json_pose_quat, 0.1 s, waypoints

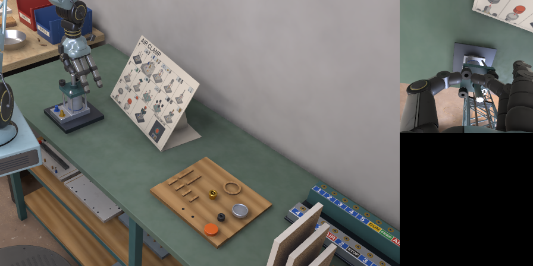R 452 349 165, 0 0 -100, 27 -96 0, 16, tips 0 -21 158, 30 108 170, 0 19 160, -30 106 171. Camera -99 -1224 1187, 48 63 -61, 84 -54 10
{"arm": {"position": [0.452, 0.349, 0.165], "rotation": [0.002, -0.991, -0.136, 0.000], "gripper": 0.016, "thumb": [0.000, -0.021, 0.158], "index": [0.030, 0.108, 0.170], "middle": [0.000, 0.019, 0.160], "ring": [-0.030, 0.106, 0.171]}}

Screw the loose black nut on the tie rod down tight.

{"arm": {"position": [0.452, 0.348, 0.165], "rotation": [-0.003, -1.000, 0.016, 0.002], "gripper": 0.002, "thumb": [0.000, -0.008, 0.150], "index": [0.030, 0.102, 0.173], "middle": [0.000, -0.004, 0.147], "ring": [-0.030, 0.099, 0.174]}}
